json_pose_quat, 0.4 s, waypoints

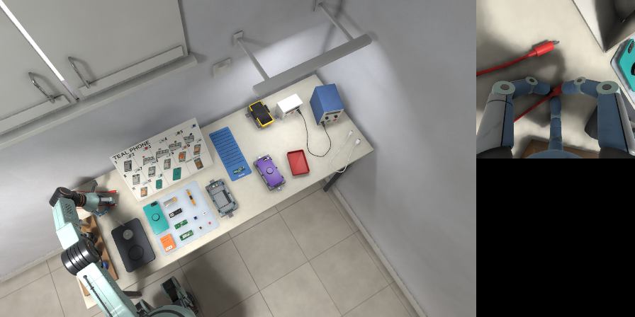R 567 -134 7, -23 -48 -85, -97 0 26, 22, tips 0 -19 133, 17 9 133, -17 10 133. Base. Camera -134 -368 1596, 29 -24 -92, -62 -79 1
{"arm": {"position": [0.567, -0.134, 0.007], "rotation": [0.262, 0.702, -0.657, 0.084], "gripper": 0.022, "thumb": [0.000, -0.019, 0.133], "index": [0.017, 0.009, 0.133], "middle": [-0.017, 0.010, 0.133]}, "base": [0.000, 0.000, 0.000]}

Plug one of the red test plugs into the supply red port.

{"arm": {"position": [0.567, -0.134, 0.004], "gripper": 0.013, "thumb": [0.000, -0.014, 0.133], "index": [0.012, 0.007, 0.133], "middle": [-0.012, 0.006, 0.133]}}
